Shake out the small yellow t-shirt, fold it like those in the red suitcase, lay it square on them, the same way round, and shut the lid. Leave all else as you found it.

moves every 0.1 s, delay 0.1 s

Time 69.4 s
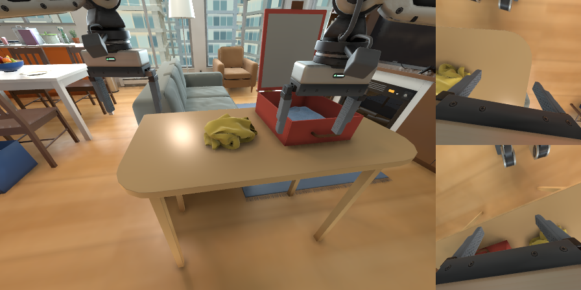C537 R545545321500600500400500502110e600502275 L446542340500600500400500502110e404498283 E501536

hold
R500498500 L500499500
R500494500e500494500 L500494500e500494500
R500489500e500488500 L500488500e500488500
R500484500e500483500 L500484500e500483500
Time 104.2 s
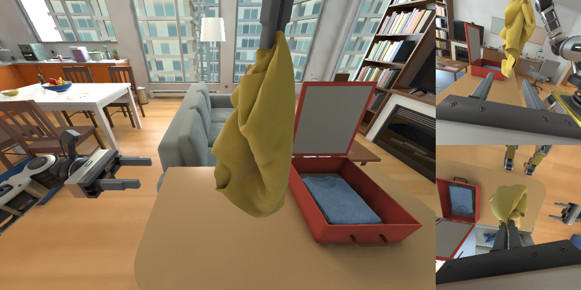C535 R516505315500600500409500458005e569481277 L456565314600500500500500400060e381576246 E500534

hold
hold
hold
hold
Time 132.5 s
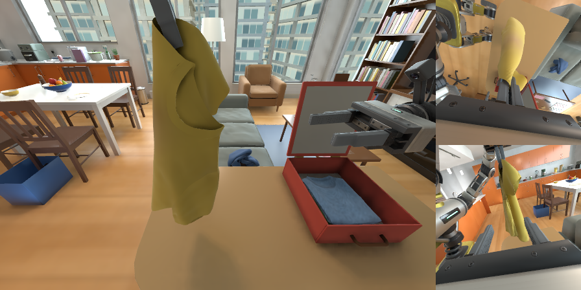C535 R544535311400509500500500600065e625531245 L483504314526597500493502600003e418493285 E500534

hold
hold
hold
hold
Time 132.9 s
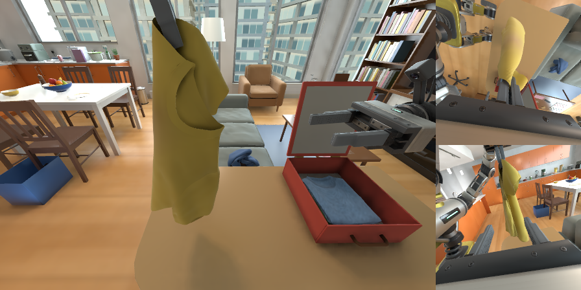C535 R544535311400509500500500600065e625531245 L483504314526597499493502600003e418493285 E500534

hold
hold
hold
hold
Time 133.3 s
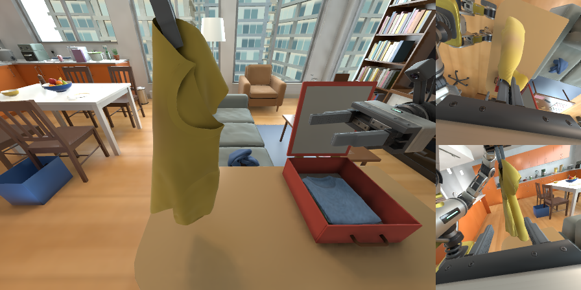C535 R544535311400509500500500600065e625531245 L483504314526597499493502600003e418493285 E500534

hold
hold
hold
hold
hold
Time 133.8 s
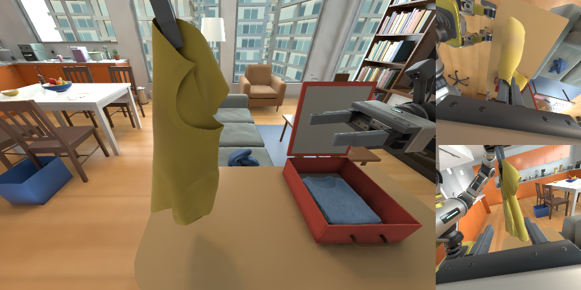C535 R544535311400509500500500600065e625531245 L483504314526597499493502600003e418493285 E500534

hold
hold
hold
hold
hold
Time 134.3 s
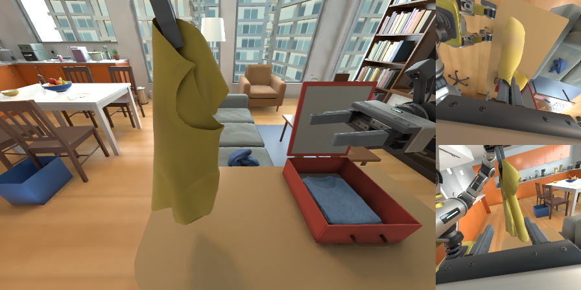C535 R544535311400509500500500600065e625531245 L483504314526597499493502600003e418493285 E500534

hold
hold
hold
hold
